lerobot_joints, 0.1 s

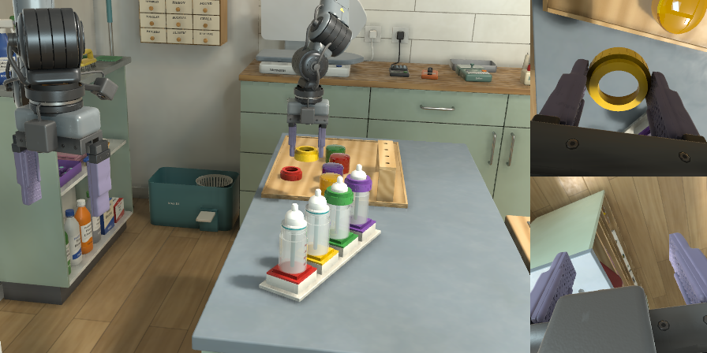R joints 1 1 30 114 0 -116 40, 369 -436 281, 0 0 -100, -94 -35 0, 94. L joints 45 68 -101 117 -45 -37 69, 230 318 136, 1 0 -100, 83 55 1, 57. Torso joints 718. Base. Camera 1056 -884 605, -58 74 -35, 78 63 2
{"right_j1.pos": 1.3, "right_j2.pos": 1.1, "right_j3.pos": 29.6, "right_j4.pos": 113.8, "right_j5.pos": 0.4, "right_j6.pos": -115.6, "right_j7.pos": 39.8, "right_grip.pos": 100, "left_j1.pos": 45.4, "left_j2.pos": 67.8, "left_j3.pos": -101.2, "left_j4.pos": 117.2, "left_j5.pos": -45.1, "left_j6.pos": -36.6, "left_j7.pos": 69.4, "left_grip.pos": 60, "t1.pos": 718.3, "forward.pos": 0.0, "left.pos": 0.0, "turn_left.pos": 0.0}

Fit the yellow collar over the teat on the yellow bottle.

{"right_j1.pos": 1.3, "right_j2.pos": 1.1, "right_j3.pos": 29.7, "right_j4.pos": 113.8, "right_j5.pos": 0.4, "right_j6.pos": -115.7, "right_j7.pos": 39.8, "right_grip.pos": 100, "left_j1.pos": 47.4, "left_j2.pos": 61.2, "left_j3.pos": -97.1, "left_j4.pos": 116.4, "left_j5.pos": -54.8, "left_j6.pos": -36.6, "left_j7.pos": 87.2, "left_grip.pos": 49, "t1.pos": 718.3, "forward.pos": 0.0, "left.pos": 0.2, "turn_left.pos": 0.0}
